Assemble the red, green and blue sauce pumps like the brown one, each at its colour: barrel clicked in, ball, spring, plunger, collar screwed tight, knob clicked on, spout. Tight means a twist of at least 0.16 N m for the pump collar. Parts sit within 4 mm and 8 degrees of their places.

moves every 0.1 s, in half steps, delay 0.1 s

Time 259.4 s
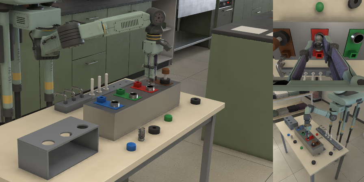C519 R518640724500600500445500417024e434596695

hold
hold
R500502498
R498506498
R498510498
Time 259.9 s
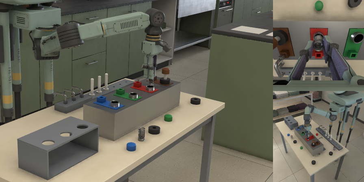C519 R517640724500600500445500417024e434596695

R500510500
R500510500
R500512500
R500510500
hold
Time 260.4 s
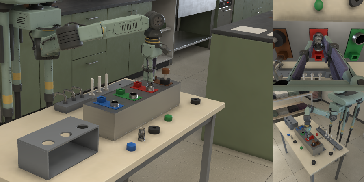C519 R517643724500600500445500417024e433598694

hold
hold
R500512500
R500524500
R500530500
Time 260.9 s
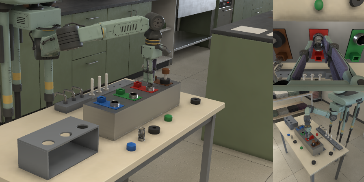C519 R517645724500600500445500417024e433598694

R500528500500500500512
hold
R500504500
hold
hold
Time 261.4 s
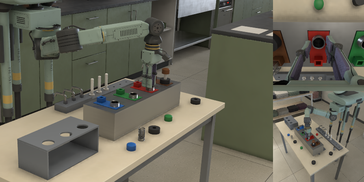C519 R517650724500600500445500417036e433601693

hold
R500476502
R498450508500500500509
R494432532
R491428557
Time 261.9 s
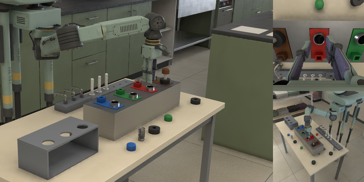C519 R517643725500600500444500417039e433598694

R489440583500500500500
R485462595
R484480603
R484490605
R484494607e536492530
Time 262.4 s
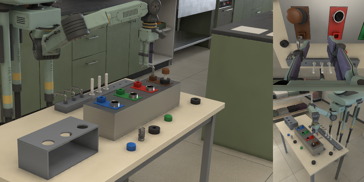C519 R513631750500600499444500417045e438589701

R484496607e550514527
R486498605e552512531
R486502607e546498539
R484510605e545496546
R484518603e555518543
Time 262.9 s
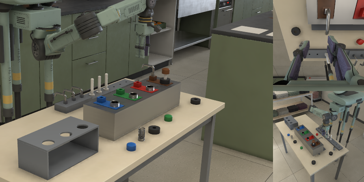C519 R509631779500600499444500417045e450588710

R486532601e557526543
R487546597e551520545
R487562585e542518542
R490576569e536524534
R493590550e529534520
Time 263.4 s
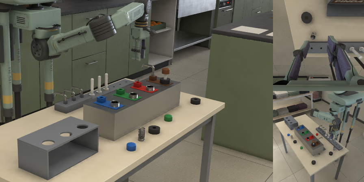C519 R505643804500600499444499417045e464593723

R496594532
R497580516
R498560506
R500530502
R500508500
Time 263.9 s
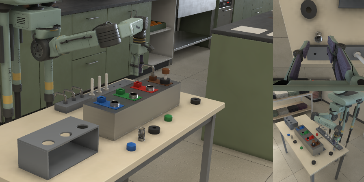C519 R504663810500600500444500417045e470601727

hold
hold
R502522500
R502546500
R500554500
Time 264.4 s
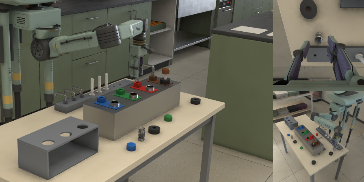C519 R504667810500600500444500417045e470602727

R500546500
R500528500
hold
hold
R500498500500500500474
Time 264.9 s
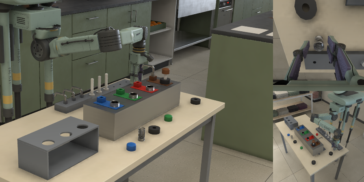C519 R504675810500600500444500417045e471606726

hold
R500500500
hold
hold
hold
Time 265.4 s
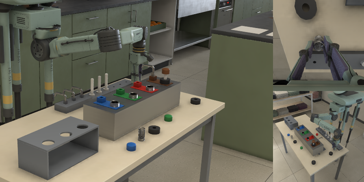C519 R504674810500600500444500417025e471606726

hold
R500500500500500500494
hold
hold
hold
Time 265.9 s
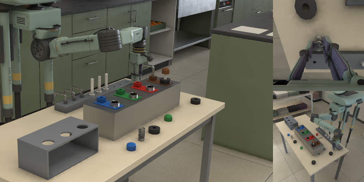C519 R504674810500600500444500417024e471606726

hold
R500476500
R500446498
R500418494
R499398488e482460495
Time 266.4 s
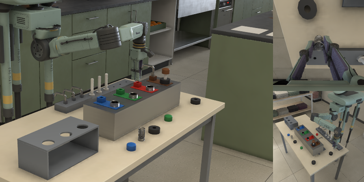C519 R504667810500600500445500417024e470604726

R499394478e477460489
R498394468e473460485
R498398456
R497404444
R498418428
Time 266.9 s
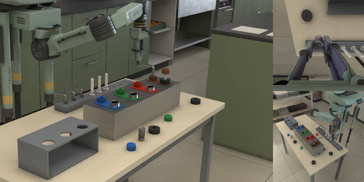C519 R503639802500600500445500417024e464593723

R497432416
R497444406
R496454398
R494470394e449512447
R496482392e451520449
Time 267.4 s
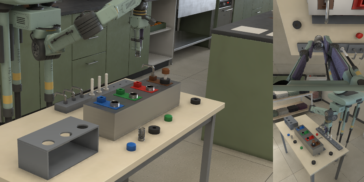C519 R502622777500600501445501417024e450588711

R496490390
R496498388
R496502386
R496506390e436500466
R494508390e436496470
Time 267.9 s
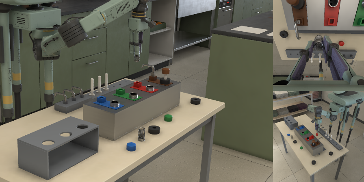C519 R501621747500600501445501417024e436594698

R494506390e446508473
R496508388e447502479
R496510390e447492485
R494514394e457502484
R496526394
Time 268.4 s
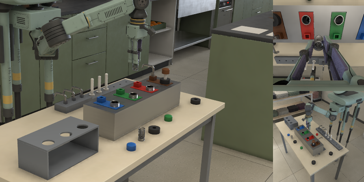C519 R500623717500600500445500417024e421593691

R497550408
R498566422e471528484
R497564454e473510491
R499554480e482506495
R500532496
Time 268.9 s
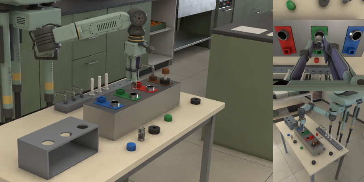C519 R499637698500600500444500417024e413599687

R500510500
hold
hold
hold
R502504498
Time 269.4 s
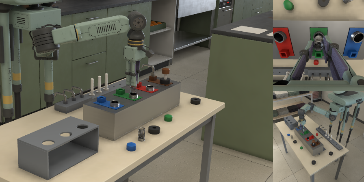C519 R499640697500600500445500417024e412600686

R502508498
R502510498
R500510500
R500512500
R500510500
